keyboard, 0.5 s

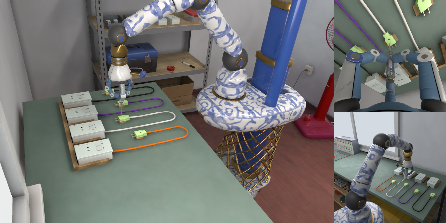R -153 581 984, 0 100 -1, -67 -1 -74, 9, tips 0 -12 132, 10 6 132, -11 6 132. Base. Camera 686, 3 54 84, 100 -5 0

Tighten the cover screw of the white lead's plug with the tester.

> f1 w3 q45 x9 index 1 -1 0 middle 0 0 1
